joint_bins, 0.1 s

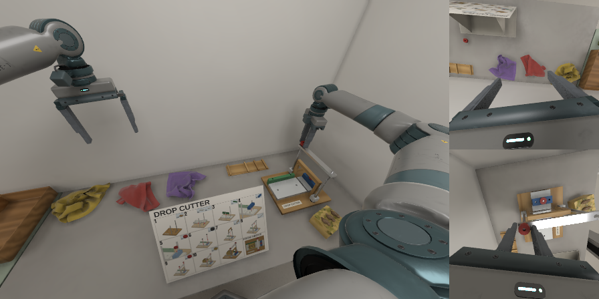R joints 61 81 -56 80 85 -95 -62, 496 -707 1086, -1 0 -100, -87 50 1, 40. L joints 106 20 -87 74 -77 102 -124, 682 99 1285, 0 0 -100, 0 100 0, 128. Torso joints 836. Base. Camera 132 -42 1571, 68 -35 -65, -46 -89 0

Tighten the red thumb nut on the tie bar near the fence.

127 128 129 127 128 128 86 79 128 128 128 128 128 128 128 255 128 128 128 128
